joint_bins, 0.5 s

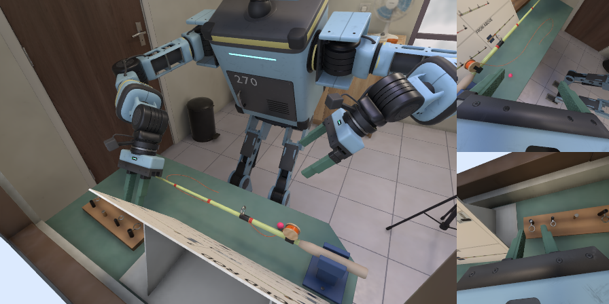R joints 108 22 -89 86 -133 65 70, 673 -64 99, 63 11 -76, 8 -99 -8, 32. L joints 98 90 -68 130 -66 56 -35, 402 281 188, 25 -62 -74, -93 -37 -1, 110. Torso joints 397. Base. Camera 875 386 562, -65 -46 -61, -54 84 -5

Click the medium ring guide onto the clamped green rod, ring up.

122 113 119 97 112 105 108 75 128 128 128 128 128 128 128 255 129 128 128 128
